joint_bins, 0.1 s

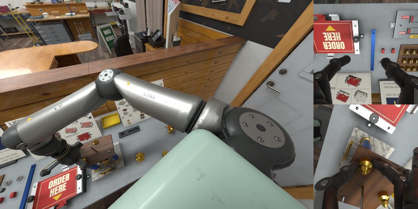R joints 92 -16 -107 72 -74 8 160, 458 158 196, -1 0 -100, 95 31 -1, 21, tips 0 -21 145, 23 87 141, 0 17 147, -23 79 145. L joints 115 64 -127 87 -77 11 1, 513 499 262, -1 0 -100, 33 94 0, 55, tips 0 37 144, 23 -102 129, 0 -36 147, -23 -103 129. Torso joints 912. Base. Camera 116 -46 786, 51 -42 -75, -63 -77 0

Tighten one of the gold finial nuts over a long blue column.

129 128 127 128 129 129 120 13 128 123 129 128 128 128 128 134 130 128 128 128 128 128 128 128 128 128 128 113 128 128 128 128 128 128 128 128 128 128 128 128 128 128 128 128
